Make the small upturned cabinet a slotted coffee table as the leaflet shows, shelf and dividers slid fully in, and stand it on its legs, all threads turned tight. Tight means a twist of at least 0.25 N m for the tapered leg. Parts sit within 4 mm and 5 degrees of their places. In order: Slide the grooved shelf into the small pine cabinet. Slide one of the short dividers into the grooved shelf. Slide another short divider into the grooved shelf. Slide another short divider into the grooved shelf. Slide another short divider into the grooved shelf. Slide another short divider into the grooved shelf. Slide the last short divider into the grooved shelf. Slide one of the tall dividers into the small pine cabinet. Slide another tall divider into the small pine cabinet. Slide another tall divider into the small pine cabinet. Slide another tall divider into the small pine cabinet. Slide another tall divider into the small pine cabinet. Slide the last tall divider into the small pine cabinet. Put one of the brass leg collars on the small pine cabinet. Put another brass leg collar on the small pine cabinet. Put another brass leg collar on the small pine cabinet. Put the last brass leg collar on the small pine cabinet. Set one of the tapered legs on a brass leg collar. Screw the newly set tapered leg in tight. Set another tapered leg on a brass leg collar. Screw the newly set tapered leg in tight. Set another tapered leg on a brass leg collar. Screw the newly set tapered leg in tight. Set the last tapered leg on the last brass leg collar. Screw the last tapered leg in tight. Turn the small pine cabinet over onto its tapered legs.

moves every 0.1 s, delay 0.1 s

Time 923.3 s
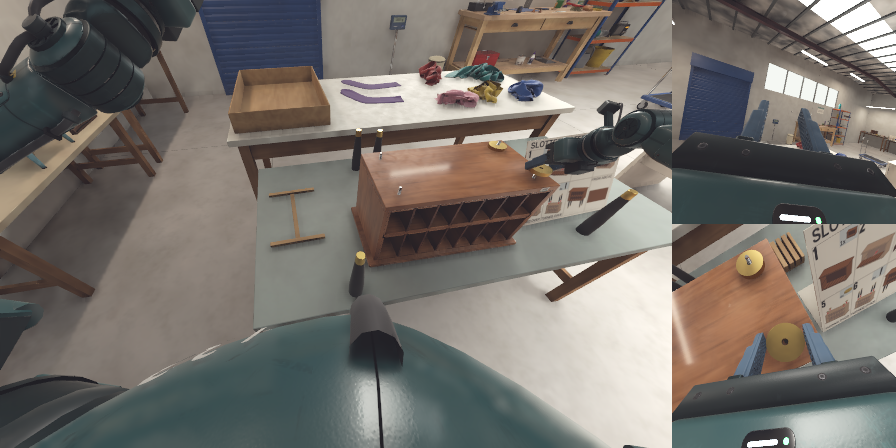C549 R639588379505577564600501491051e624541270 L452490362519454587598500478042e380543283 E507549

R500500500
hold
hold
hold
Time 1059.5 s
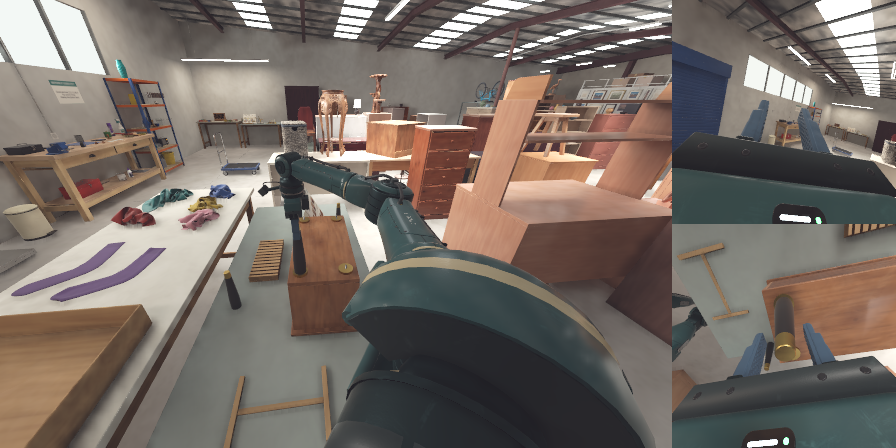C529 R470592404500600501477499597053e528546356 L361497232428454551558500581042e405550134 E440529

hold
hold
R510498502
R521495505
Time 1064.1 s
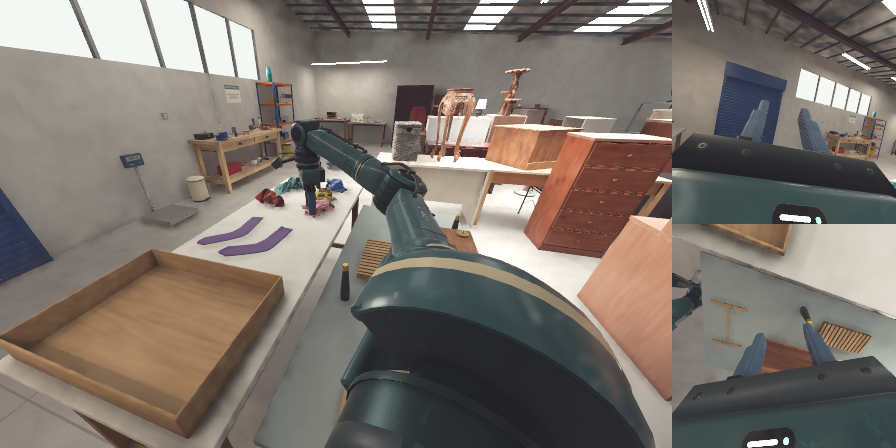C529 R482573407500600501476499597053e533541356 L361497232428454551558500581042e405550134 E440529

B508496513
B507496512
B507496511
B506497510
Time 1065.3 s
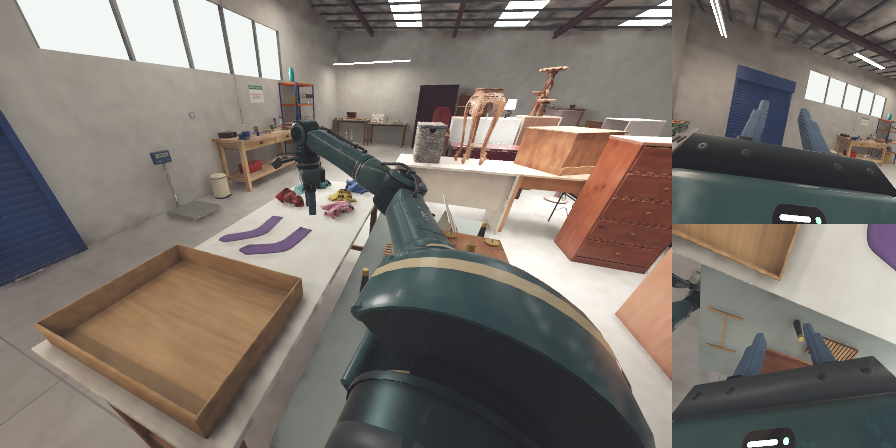C529 R482573407500600501476499597053e533541356 L361497232428454551558500581042e405550134 E440529

hold
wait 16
R500501500 L500501500
R500506500e500506500 L500506500e500506500
R500514500e500514500 L500514500e500514500
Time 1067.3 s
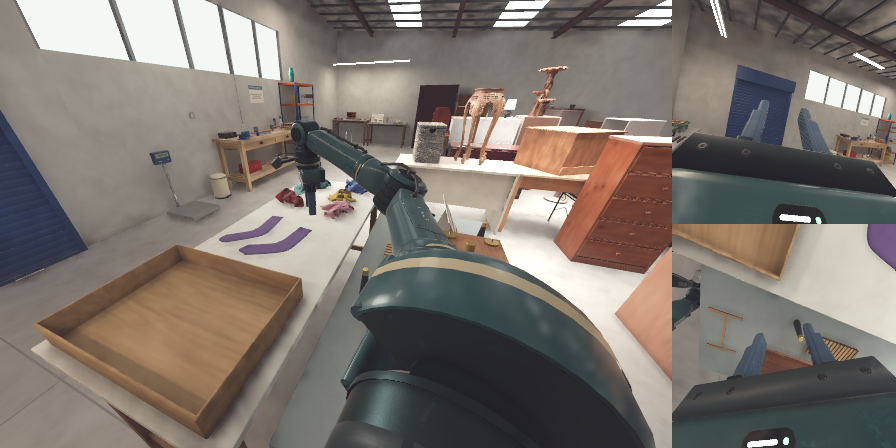C529 R482573407500600501476499597053e533541356 L361497232428454551558500581042e405550134 E440529

R500521500e500520500 L500521500e500520500
R500526500e501523500 L500526500e501523499
R500526500e501524500 L500526500e501524499
R500521500e500521500 L500521500e500521500
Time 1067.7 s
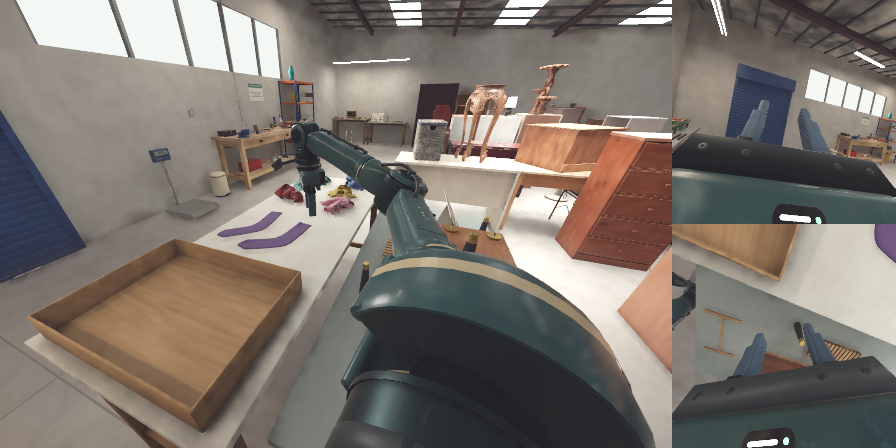C529 R482575407500600501476499597053e533541356 L361499232428454551558500582042e406551134 E440529

R500519500e500519500 L500519500e500520501
R500517500e500517500 L500517500e500517500
R500516500e500516500 L500516501e499516501
R501516500e499517500 L500515500e499517501
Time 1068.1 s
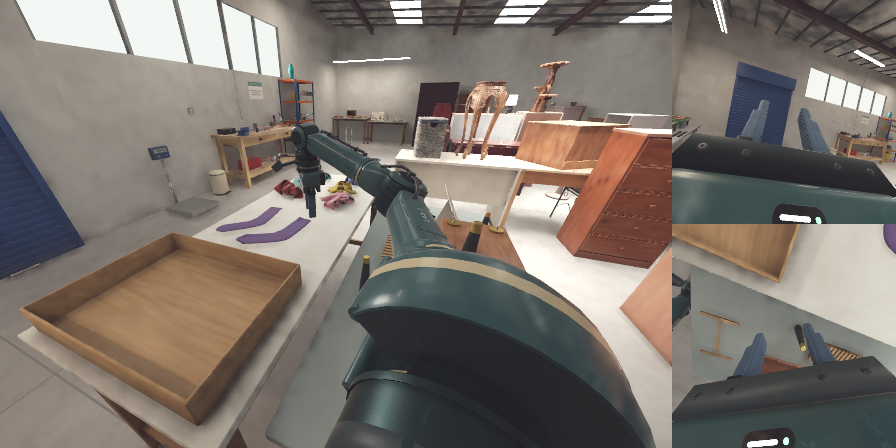C529 R482575407500600501476499597053e533541356 L361499232428454551558500581042e406551134 E440529

R500511500e498516500 L500512500e499516501
R500505500
hold
hold
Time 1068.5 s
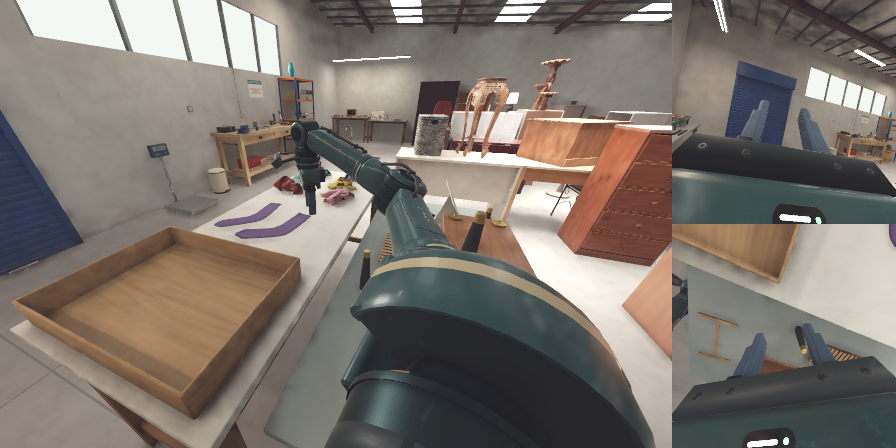C529 R483573407500600501476499597053e533541356 L361497232428454551558500581042e405550134 E440529

hold
hold
R505505502500504500500
R511510504500509501500
R517516507501514502500
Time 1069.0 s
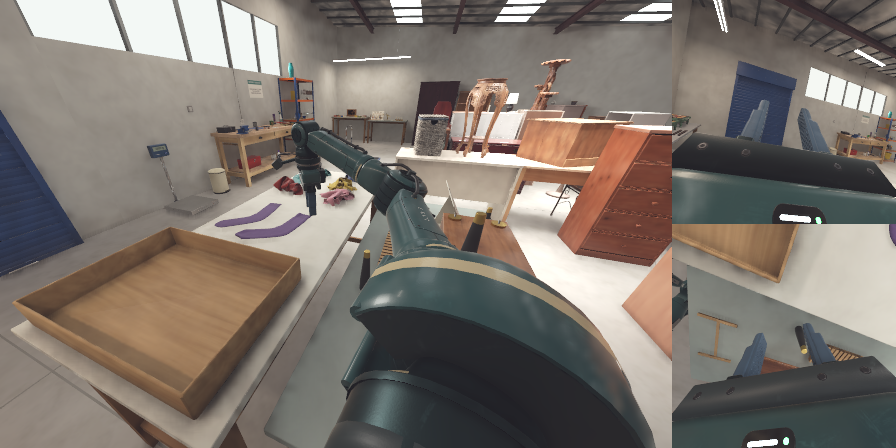C529 R484575407500600501480499598053e535542355 L361497232428454551558500581042e405550134 E440529

R520519508501517502500
R522521509501518502500
R523521509501519502500
R524522509501519502500
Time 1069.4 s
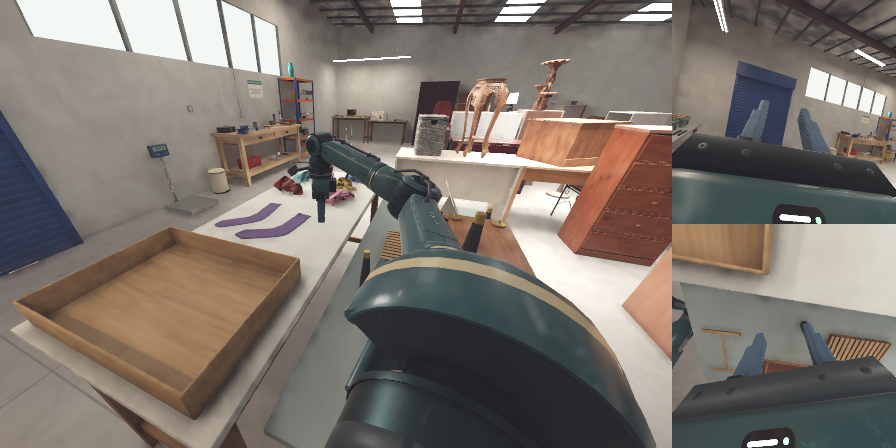C529 R493583411498600503505497600053e543544354 L361497232428454551558500581042e405550134 E440529

R523522509501519502500
R523522509500519502500
R523521509500519502500
R523521509501519502500
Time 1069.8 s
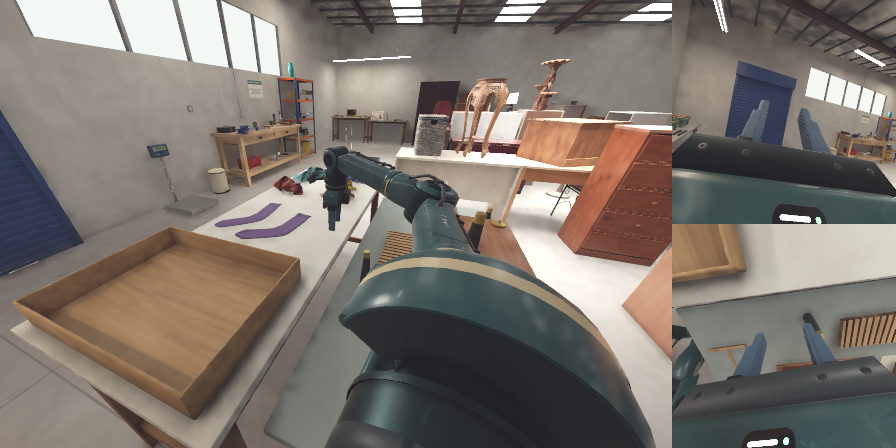C529 R503592415496600504534497594053e550546352 L361497232428454551558500581042e405550134 E440529

R523521509501519502500
R523522509501519502500
R523522509501519501500
R523521509501519501500
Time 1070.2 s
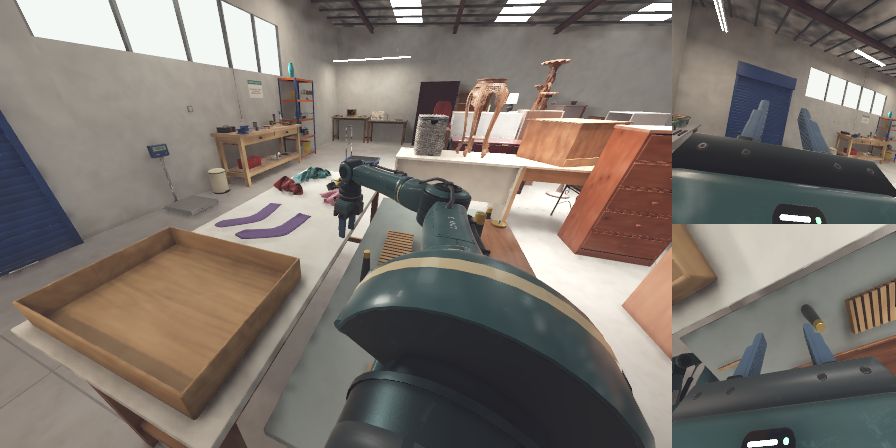C529 R513602419495600507559497580053e555546350 L361497232428454551558500581042e405550134 E440529

R524521509501519502500
R523521509501519502500
R523521509501518502500
R522521509501518502500
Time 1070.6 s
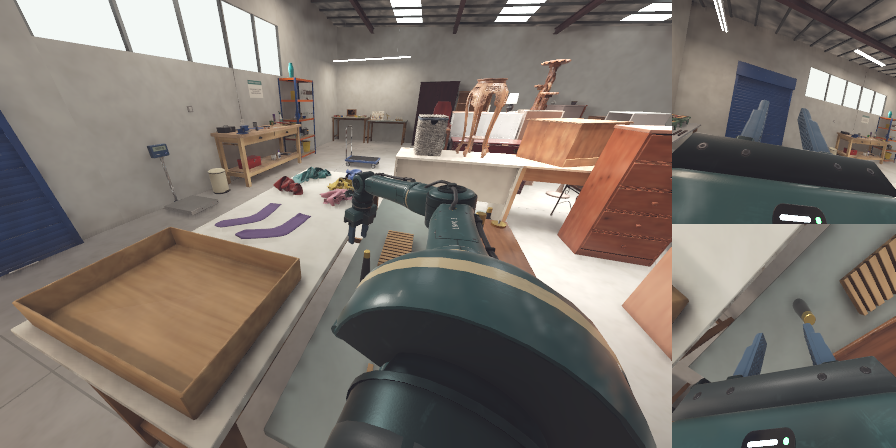C529 R523611423494599510580498560053e557547349 L361497232428454551558500581042e405550134 E440529

R521519508501517502500
R516514506501513501500
R511509504500508500500
R505505502500504500500
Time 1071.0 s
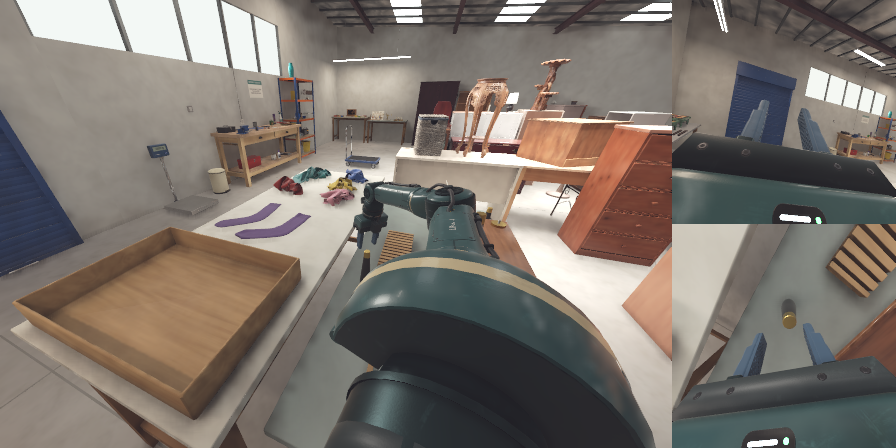C529 R532618426495599513591500541053e557548349 L361497232428454551558500581042e405550134 E440529

R502502501
hold
hold
hold
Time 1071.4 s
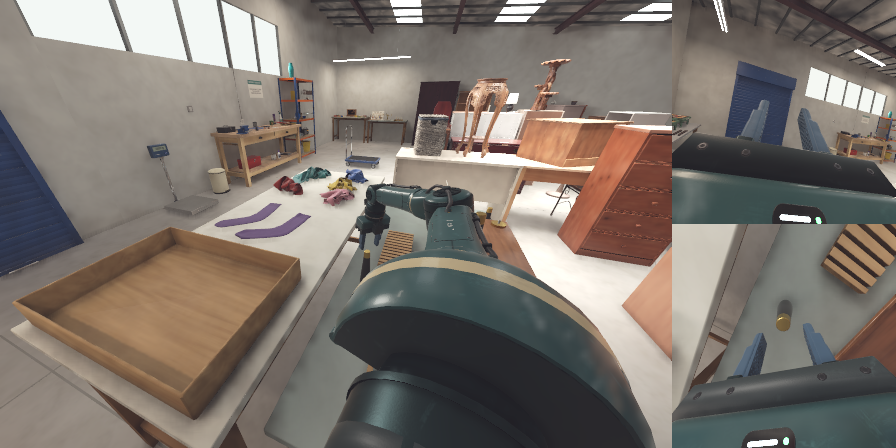C529 R532619426495599513592500539053e556548350 L361497232428454551558500581042e405550134 E440529

R499510504500501500500
R498520507
R497527507
R498529505
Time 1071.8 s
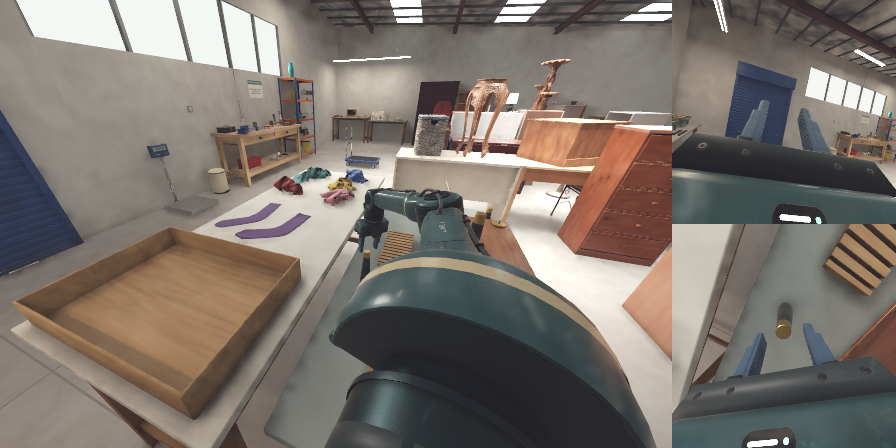C529 R532626428495599512593500538053e551552351 L361497232428454551558500581042e405550134 E440529

R499528504500500500500
R499524503
R499518502
R499513501
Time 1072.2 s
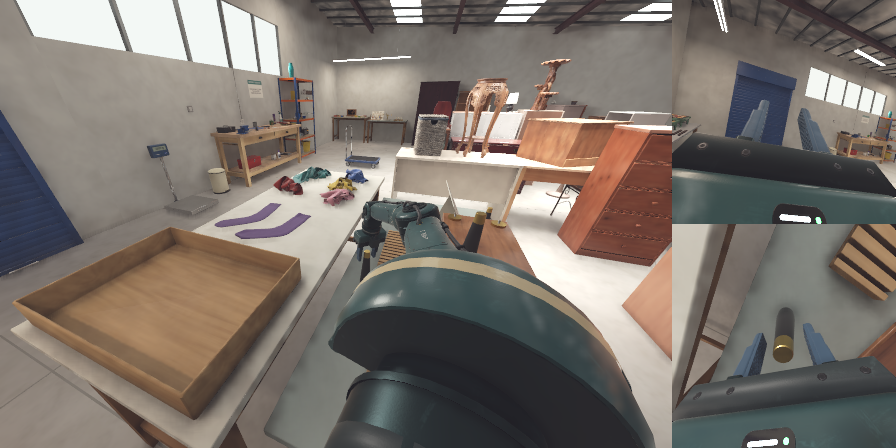C529 R531637430495599512593500538053e544558353 L361497232428454551558500581042e405550134 E440529

R499507501
hold
hold
R501499500500500500460
R501499500500500500460
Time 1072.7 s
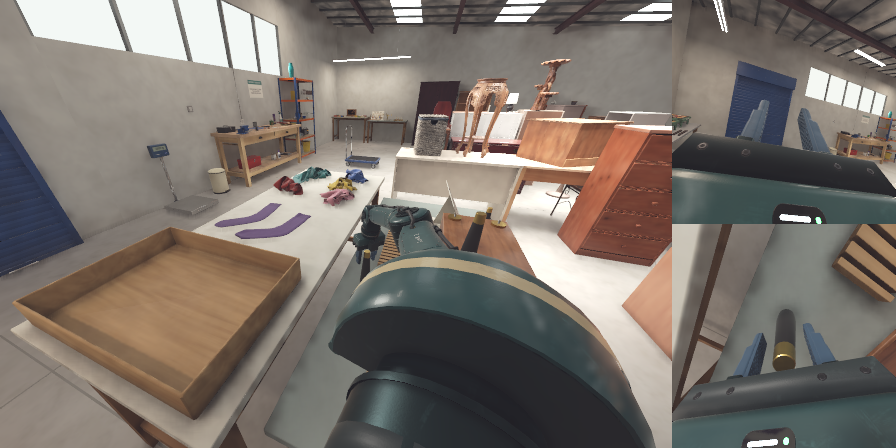C529 R531639430495599512593500538053e542560353 L361497232428454551558500581042e405550134 E440529

R500500500500500500460
R500500500500500500460
R500500500500500500465
hold
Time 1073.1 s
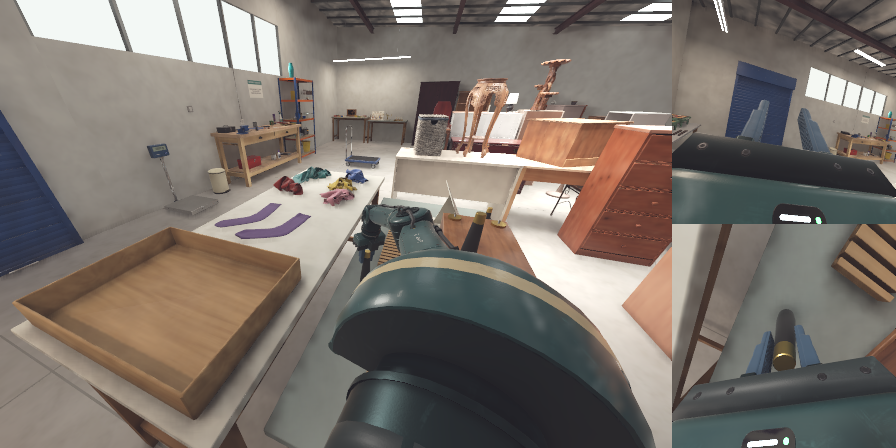C529 R531638430495599512593500538028e542560353 L361497232428454551558500581042e405550134 E440529

R500500500
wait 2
R500489500
R499479499
R495472494
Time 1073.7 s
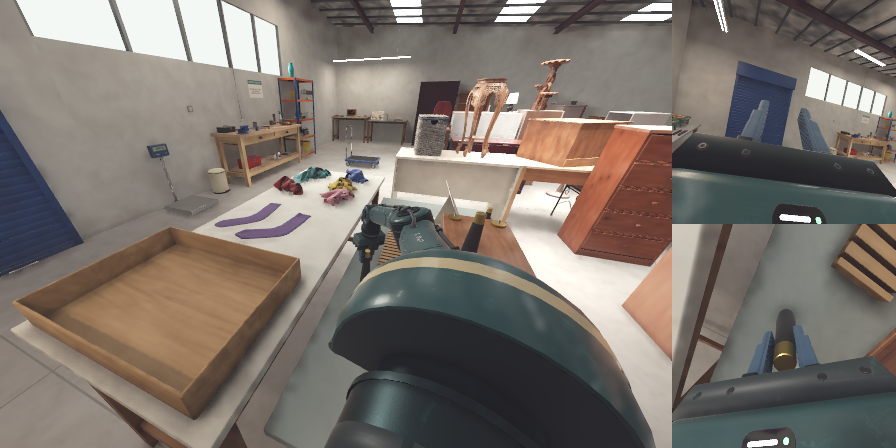C529 R531636430495599512593500538028e545557352 L361497232428454551558500581042e405550134 E440529

R488471486
R480475476
R473480468
R470482464
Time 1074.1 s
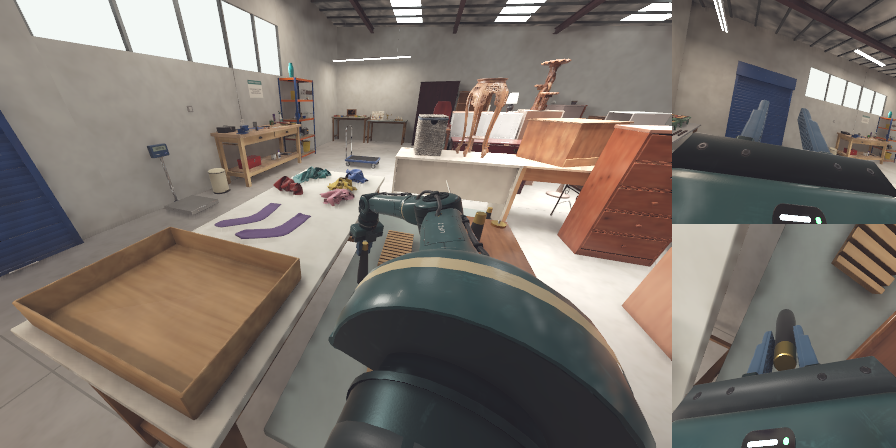C529 R525624422495599513593500538028e557548349 L361497232428454551558500581042e405550134 E440529

R469481463
R468481463
R468482464
R469482464
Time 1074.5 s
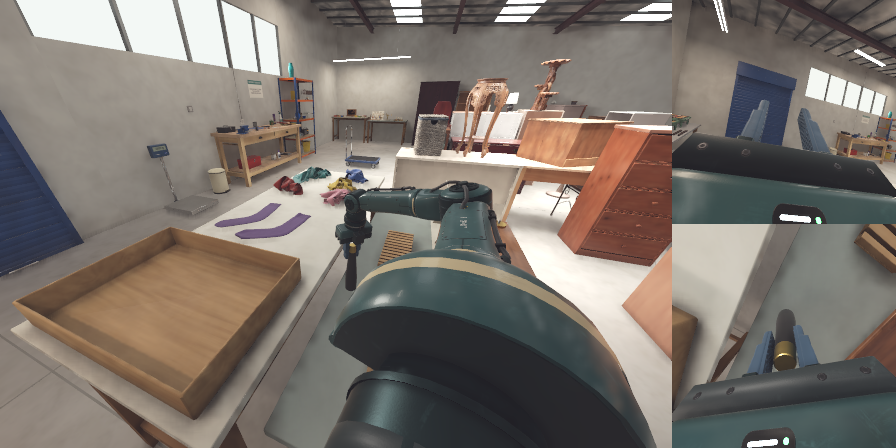C529 R511616406495599513593500538028e563543346 L361497232428454551558500581042e405550134 E440529

R470482464
R469482464500500500500
R469482465
R470483466
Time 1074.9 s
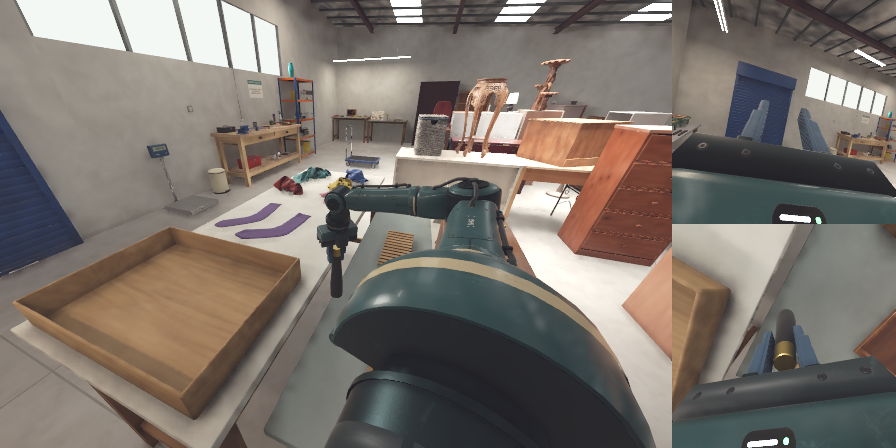C529 R498609391495599513593500538028e564543346 L361497232428454551558500581042e405550134 E440529

R473484469
R480488476
R486492484
R492496492 L500500500
